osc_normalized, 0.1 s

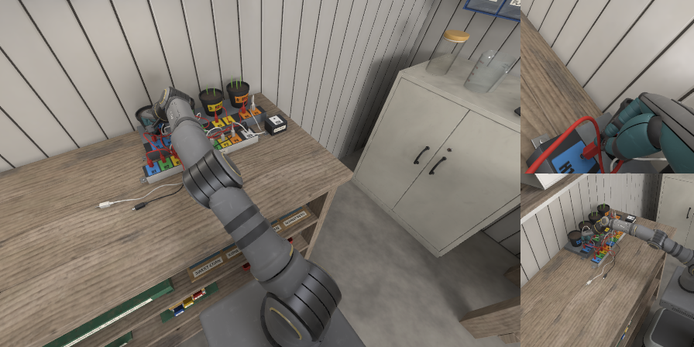R 717 121 80, 17 20 -96, 91 34 23, 0, tips 7 40 102, 15 39 104, 6 37 54. Base. Head -30 49. Camera 3 118 571, 57 -33 -75, -51 -86 0

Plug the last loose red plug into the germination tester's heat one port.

[0.000, 0.000, 0.000, 0.000, 0.000, 0.000, 0.99, 0.000, 0.000, 0.000, 0.000, 0.000, 0.000, 0.000, 0.000, 0.000, 0.000, 0.000, 0.000, 0.000, 0.000]
